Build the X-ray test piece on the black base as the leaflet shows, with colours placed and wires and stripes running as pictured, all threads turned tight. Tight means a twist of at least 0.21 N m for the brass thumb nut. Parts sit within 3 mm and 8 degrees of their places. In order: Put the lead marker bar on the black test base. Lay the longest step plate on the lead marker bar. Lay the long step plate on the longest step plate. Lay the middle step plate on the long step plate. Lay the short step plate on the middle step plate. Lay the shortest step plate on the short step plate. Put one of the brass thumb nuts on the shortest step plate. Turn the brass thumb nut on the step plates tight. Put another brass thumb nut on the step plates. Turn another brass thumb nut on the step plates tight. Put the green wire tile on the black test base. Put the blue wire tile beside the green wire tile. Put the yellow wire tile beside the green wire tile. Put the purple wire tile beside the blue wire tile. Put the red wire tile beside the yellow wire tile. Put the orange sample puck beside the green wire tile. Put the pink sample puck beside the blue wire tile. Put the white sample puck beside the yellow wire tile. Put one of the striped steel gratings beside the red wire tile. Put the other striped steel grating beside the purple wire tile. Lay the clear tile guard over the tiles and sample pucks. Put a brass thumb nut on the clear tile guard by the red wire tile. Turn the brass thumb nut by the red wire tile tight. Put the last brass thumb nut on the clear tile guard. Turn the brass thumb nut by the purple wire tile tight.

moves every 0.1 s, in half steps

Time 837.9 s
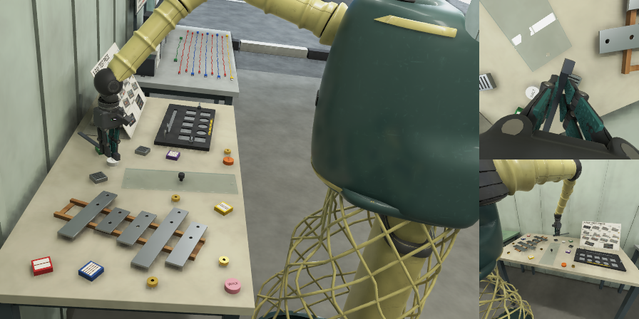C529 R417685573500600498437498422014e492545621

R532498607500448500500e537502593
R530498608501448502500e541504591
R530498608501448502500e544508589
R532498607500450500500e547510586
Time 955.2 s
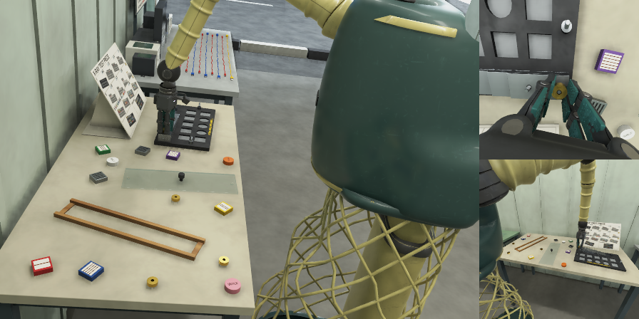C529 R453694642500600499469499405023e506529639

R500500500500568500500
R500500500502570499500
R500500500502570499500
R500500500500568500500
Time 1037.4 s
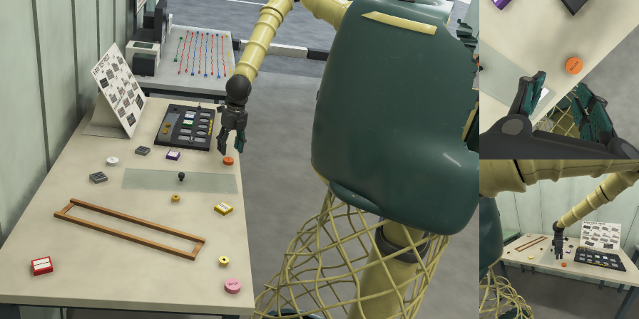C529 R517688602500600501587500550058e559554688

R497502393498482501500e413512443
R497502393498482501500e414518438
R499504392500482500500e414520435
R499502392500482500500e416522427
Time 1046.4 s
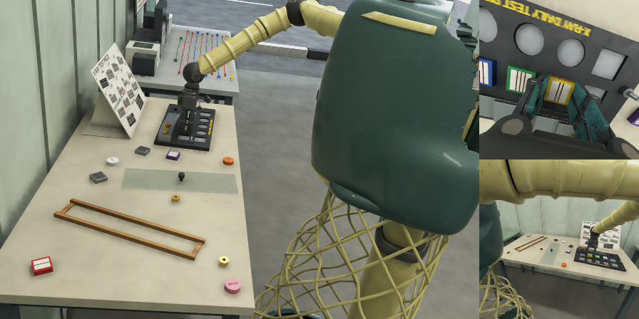C529 R471702669496600499499498400043e570577696

R498502497505500494500
hold
hold
hold
hold
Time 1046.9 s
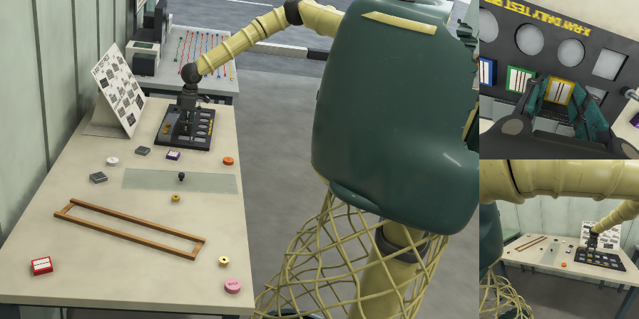C529 R471703669498600500499500400043e567576694

hold
hold
R501500497
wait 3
R499498498500500500510
R499498498500500500509
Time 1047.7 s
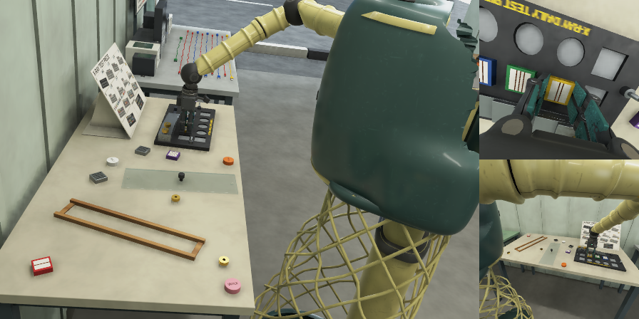C529 R471703668498600500499500400047e567576694

hold
hold
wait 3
R501488497
R499476496
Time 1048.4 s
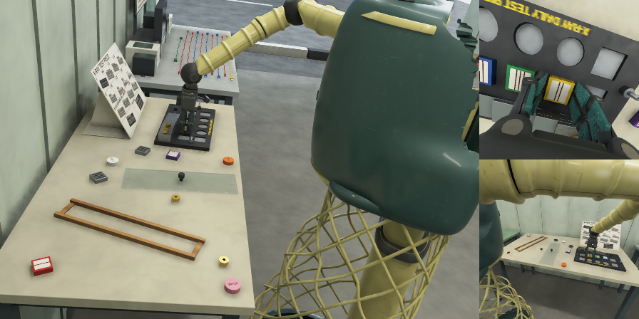C529 R471702668498600500499500400052e567575694

R498464487e504484502
R497460471500502500500e500482500
R494466448500504500500e488480493
R490476429501506497503e474488486
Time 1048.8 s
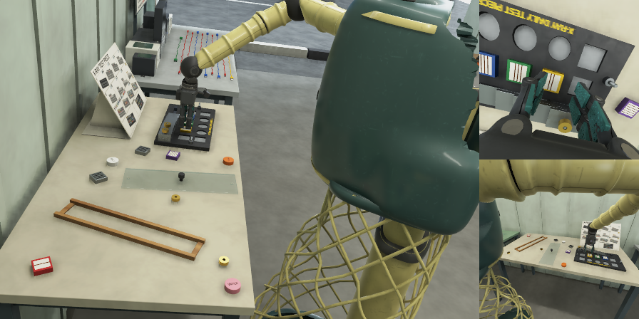C529 R470694662498600500498500400052e567571694

R488488411501508497500e461492478
R485494404499508498500e453496474
R487500400499508498500e452500472
R487498400500508500503e450496469
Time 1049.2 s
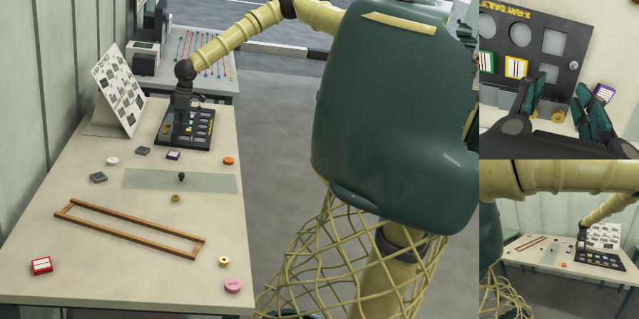C529 R467692642499600500492500400055e558570689

R490502400500508500500e447502466
R487500407499508498500e449500465
R489498417499506498500e457500469
R492500432500504500500e465500473
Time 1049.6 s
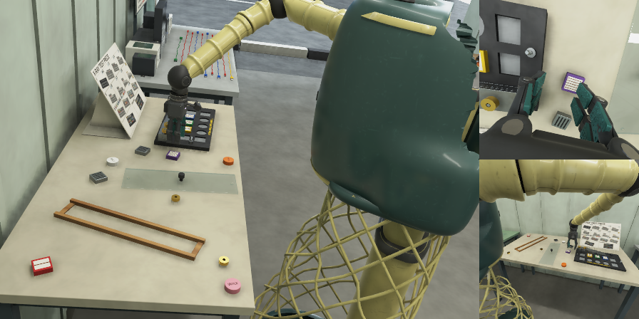C529 R465693622500600500486500401058e547570682

R496500455500504500500e475504481
R496498473
hold
hold
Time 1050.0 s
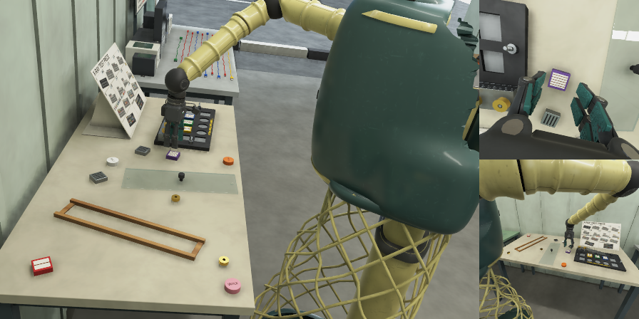C529 R464693616500600500484500401058e543570679

R500500500
hold
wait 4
R501498502
hold
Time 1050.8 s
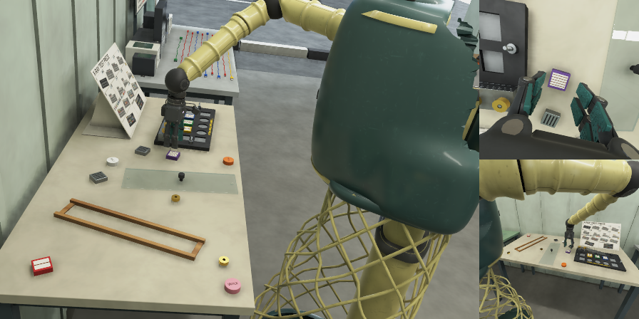C529 R464693616500600500484500401058e544570679

hold
R499500498
hold
R500502500
R500516500
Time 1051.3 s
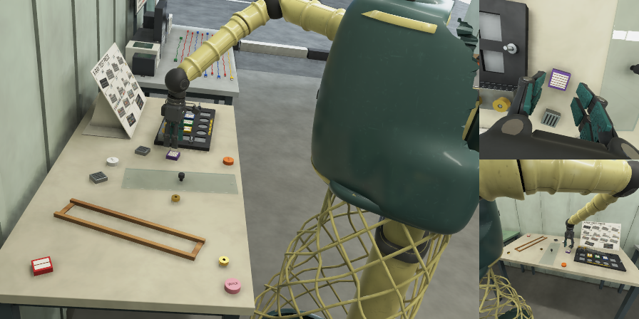C529 R464693616500600500484500401058e544570679

R502532499
R502546499e492532496
R500550500
R502542499
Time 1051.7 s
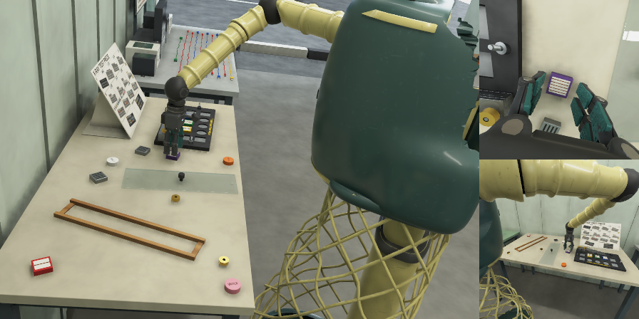C529 R464702616500600500484500401058e542576677

R502526499
R502512499
R500504500
hold
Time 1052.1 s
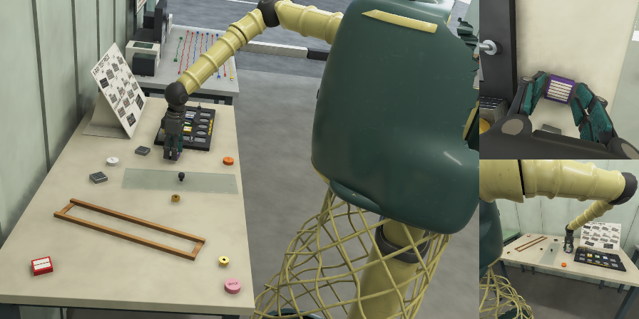C529 R464705616500600500484500401058e541577677

R500500500500500500473
hold
hold
hold
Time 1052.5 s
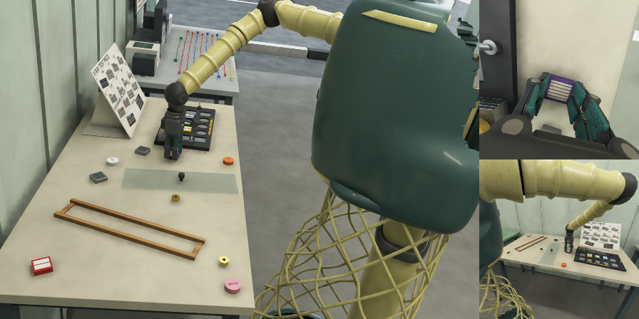C529 R464705616500600500484500401043e541578677

hold
hold
R501486497
R500470500
R500450507500502500500
